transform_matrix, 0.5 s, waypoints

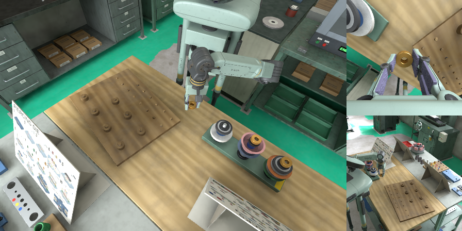R 530 54 170, 0 -1 -100, 39 -92 1, 39. Base. Camera 1059 138 835, -54 -17 -82, -37 93 5
matrix: 0.922 0.388 -0.003 0.530 0.388 -0.922 -0.010 0.054 -0.007 0.008 -1.000 0.170; gripper: 0.039
base: 0.000 0.000 0.000

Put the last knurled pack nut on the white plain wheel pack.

matrix: 0.741 0.672 0.000 0.555 0.672 -0.741 -0.003 0.171 -0.002 0.002 -1.000 0.179; gripper: 0.026
